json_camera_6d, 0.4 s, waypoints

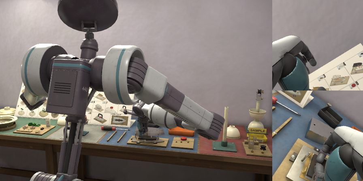R 38 291 1807, -1 98 19, 25 -18 95, 0, tips 24 46 133, 27 70 135, 9 55 89. L -215 -75 2068, 8 84 53, -24 53 -81, 39, tips 22 -17 145, 22 -99 147, 9 -54 92. Base. Camera 677, 0 -98 -20
{"right": {"position": [0.038, 0.291, 1.807], "rotation": [-0.968, -0.057, 0.246, 0.252, -0.179, 0.951], "gripper": 0.000, "thumb": [0.024, 0.046, 0.133], "index": [0.027, 0.070, 0.135], "middle": [0.009, 0.055, 0.089]}, "left": {"position": [-0.215, -0.075, 2.068], "rotation": [0.968, 0.057, -0.244, -0.236, 0.533, -0.813], "gripper": 0.039, "thumb": [0.022, -0.017, 0.145], "index": [0.022, -0.099, 0.147], "middle": [0.009, -0.054, 0.092]}, "base": [0.000, 0.000, 0.000]}

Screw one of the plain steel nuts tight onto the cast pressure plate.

{"right": {"position": [0.036, 0.292, 1.806], "rotation": [-0.822, -0.104, 0.560, 0.570, -0.160, 0.806], "gripper": 0.000, "thumb": [0.025, 0.055, 0.129], "index": [0.029, 0.061, 0.131], "middle": [0.009, 0.055, 0.087]}, "left": {"position": [-0.215, -0.075, 2.068], "rotation": [0.968, 0.057, -0.244, -0.236, 0.533, -0.813], "gripper": 0.039, "thumb": [0.022, -0.018, 0.146], "index": [0.022, -0.098, 0.147], "middle": [0.009, -0.054, 0.092]}, "base": [0.000, 0.000, 0.000]}
